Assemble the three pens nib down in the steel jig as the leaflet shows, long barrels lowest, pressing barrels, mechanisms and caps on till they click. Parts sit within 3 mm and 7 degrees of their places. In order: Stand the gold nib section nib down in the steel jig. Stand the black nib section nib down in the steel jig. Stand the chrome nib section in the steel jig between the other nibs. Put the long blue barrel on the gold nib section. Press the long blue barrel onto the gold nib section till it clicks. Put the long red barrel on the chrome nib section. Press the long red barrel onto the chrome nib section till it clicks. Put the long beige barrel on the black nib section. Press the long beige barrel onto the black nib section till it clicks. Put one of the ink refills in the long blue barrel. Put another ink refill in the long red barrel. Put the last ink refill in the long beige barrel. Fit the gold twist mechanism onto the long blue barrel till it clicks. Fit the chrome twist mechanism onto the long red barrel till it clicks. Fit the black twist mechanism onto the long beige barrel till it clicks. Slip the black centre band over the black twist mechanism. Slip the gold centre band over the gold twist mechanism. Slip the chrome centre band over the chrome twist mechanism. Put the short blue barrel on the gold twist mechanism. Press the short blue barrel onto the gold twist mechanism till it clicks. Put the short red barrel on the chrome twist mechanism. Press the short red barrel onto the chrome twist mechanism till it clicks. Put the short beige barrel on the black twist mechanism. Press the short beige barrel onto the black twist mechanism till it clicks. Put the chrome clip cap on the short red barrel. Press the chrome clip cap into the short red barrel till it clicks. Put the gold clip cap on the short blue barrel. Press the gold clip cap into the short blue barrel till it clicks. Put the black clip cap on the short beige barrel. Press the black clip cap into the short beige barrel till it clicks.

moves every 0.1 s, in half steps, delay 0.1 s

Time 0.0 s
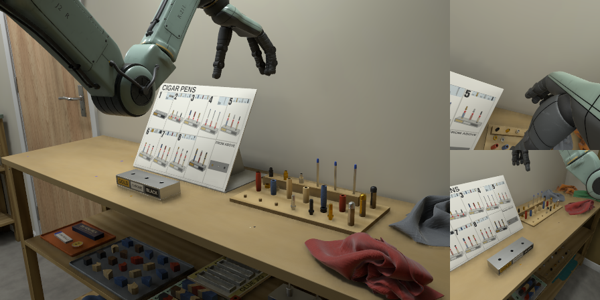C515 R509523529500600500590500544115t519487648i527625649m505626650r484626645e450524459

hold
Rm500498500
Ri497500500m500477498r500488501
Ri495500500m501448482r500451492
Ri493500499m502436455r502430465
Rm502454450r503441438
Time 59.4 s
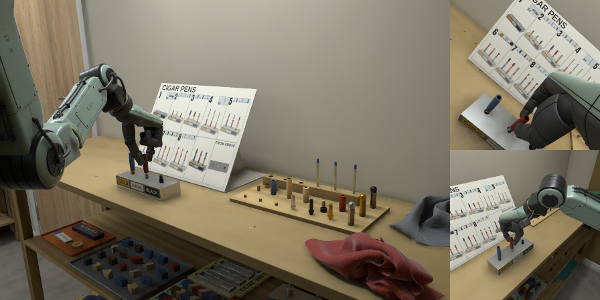C515 R441580536504600503561495579003t520541648i521572650m508554575r487551567e415548425

hold
Rt500497500m500500502r500499502
Rt500498500i500501500m500499506r500499506
R499494499t500498500i500501500m500499509r500498509
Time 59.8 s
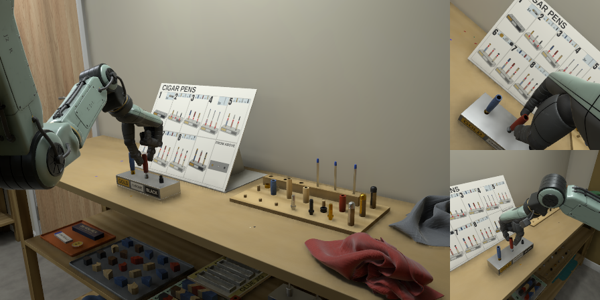C515 R441580536504600503560495579007t519538648i521575650m508553578r487550569e415548425

R499484499i500501500m500499506r500498508
R500474500r500499506
R500470500m499500503
R500470500r500500502
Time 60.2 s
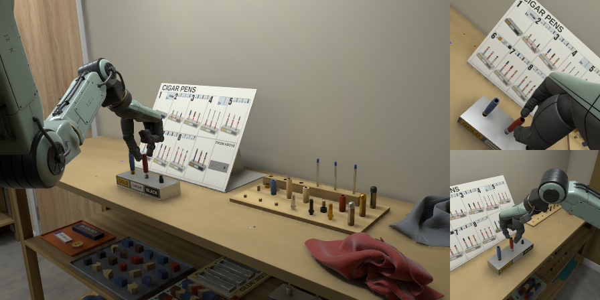C515 R441575536504600504561495579008t519537648i521576650m508552584r487549578e415548426

R500476500
R500484500t500499501m500500503r500500501
hold
Rm500500503
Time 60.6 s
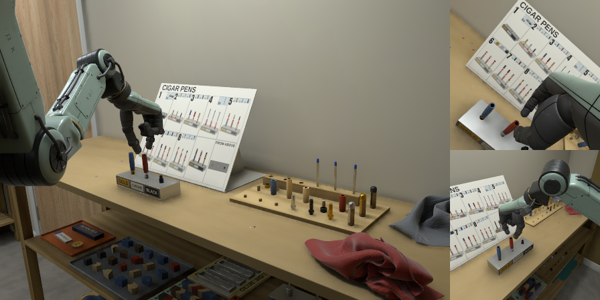C515 R441571536504600504560495579009t519535649i521576650m508552589r487549580e415548427

hold
hold
Rt500505500i500497500
Rt500506500i500496500
Rt500506499i500496500
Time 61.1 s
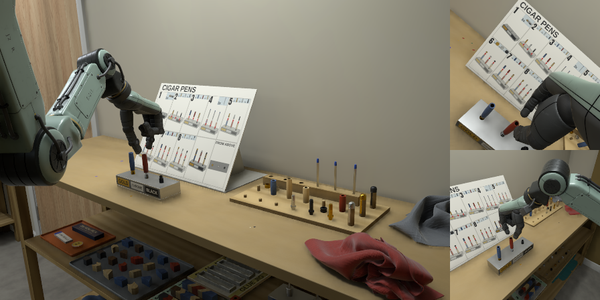C515 R441571536504600504560495579003t519540649i521574650m508552589r487549580e415548428

Rt500506499i500496500
Rt500505500i500496500
Ri500495500
Rt500503500i501495500
